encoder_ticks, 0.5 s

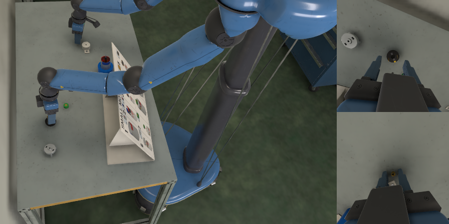R joints 13 30 45 1 -70 -14, 596 -333 19, 9 0 -100, 0 -100 0, 30. L joints -7 31 51 -3 -77 31, 629 164 63, 11 4 -99, 39 -92 0, 62. Torso joints 842. Base. Camera 328 896 1198, -13 -57 -81, -99 0 16
2199,2389,2559,2061,1250,1890,30,1972,2400,2633,2010,1178,2395,62,842,0,0,2048

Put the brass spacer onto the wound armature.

2199,2390,2553,2061,1256,1896,0,1972,2401,2632,2010,1178,2395,62,842,0,0,2048
